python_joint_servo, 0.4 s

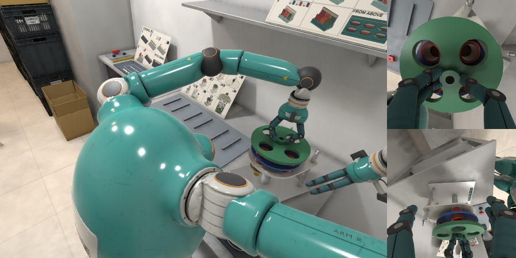R joints 75 103 -62 110 -55 72 41, 396 -341 252, 13 41 -90, -95 32 1, 126, tips 0 -75 146, 12 74 147, -12 74 147. L joints 119 9 -84 54 -66 90 1, 445 -144 254, -1 2 -100, 39 -92 -2, 27, tips 0 22 144, 12 -23 146, -12 -22 146. Torso joints 487. Base. Camera -195 -372 748, 53 58 -62, 76 -65 4
right.servo_j([1.300, 1.795, -1.079, 1.914, -0.959, 1.248, 0.724])
right.gripper.move(0.126)
right.move_thumb(0.000, -0.075, 0.146)
right.move_index(0.012, 0.074, 0.147)
right.move_middle(-0.012, 0.074, 0.147)
left.servo_j([2.078, 0.164, -1.472, 0.943, -1.156, 1.572, 0.012])
left.gripper.move(0.027)
left.move_thumb(0.000, 0.022, 0.144)
left.move_index(0.012, -0.023, 0.146)
left.move_middle(-0.012, -0.022, 0.146)
torso.move(0.487)
base.move(0.000, 0.000, 0.000)

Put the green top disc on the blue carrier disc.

right.move_index(0.012, 0.073, 0.147)
left.servo_j([2.069, 0.164, -1.476, 0.953, -1.161, 1.561, 0.017])
left.gripper.move(0.012)
left.move_thumb(0.000, -0.009, 0.129)
left.move_index(0.012, 0.004, 0.135)
left.move_middle(-0.012, 0.004, 0.135)
